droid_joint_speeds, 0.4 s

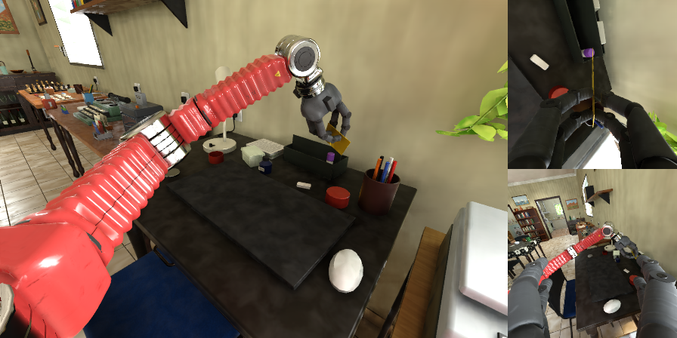R joints 95 39 -25 117 -71 64 -77, 445 -47 1184, 16 97 -17, 97 -19 -15, 126, tips 18 -74 147, 18 74 147, -18 74 147, -18 -74 147. L joints 108 46 -64 81 -102 81 8, 745 281 964, 58 -22 -78, 70 -36 62, 0, tips 18 7 146, 18 -7 144, -18 -6 144, -18 8 146. Torso joints 210. Camera 173 61 1157, 66 59 -47, 67 -75 0

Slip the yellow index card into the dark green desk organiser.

[0.00, 0.00, 0.00, 0.00, 0.00, 0.00, 0.00, 0.00, 0.000, 0.000, 0.000, 0.000, 0.000, 0.000, 0.000, 0.000, 0.000, 0.000, 0.000, 0.000, 0.33, -0.52, -0.36, -1.08, -0.59, 0.26, 0.07, 1.00, 0.000, -0.003, -0.002, 0.000, 0.000, 0.000, 0.000, -0.003, 0.000, 0.000, 0.000, 0.000, 0.000]
